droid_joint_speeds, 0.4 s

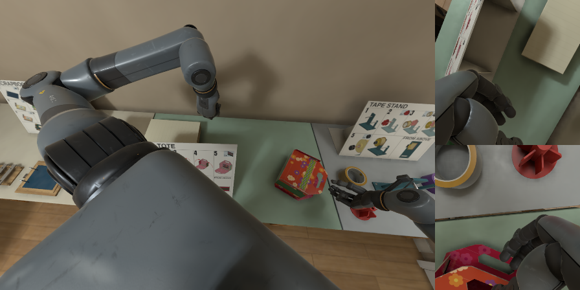R joints 42 66 -73 73 -68 49 -82, 549 -243 109, 15 85 -50, -7 -50 -86, 31, tips 17 23 123, 26 70 125, 6 70 125, -13 40 67. L joints -12 79 18 135 -106 90 47, 405 311 353, 80 14 -58, 57 10 81, 26, tips 16 -26 123, 25 -68 124, 6 -69 124, -13 -40 66. Torso joints 823. Base. Head 40 60. Camera 101 43 741, 38 32 -87, 64 -77 0

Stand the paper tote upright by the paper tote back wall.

[0.05, -0.14, -0.08, 0.01, -0.14, -0.09, 0.23, 0.79, 0.001, 0.014, -0.001, 0.001, -0.011, -0.001, 0.000, -0.013, 0.000, 0.000, 0.000, 0.001, 0.01, 0.00, -0.01, 0.00, 0.00, 0.00, 0.00, 0.72, 0.000, 0.000, 0.000, 0.000, 0.000, 0.000, 0.000, 0.000, 0.000, 0.000, 0.000, 0.000, 0.000, 0.000, 0.000, 0.000, 0.00, 0.00]
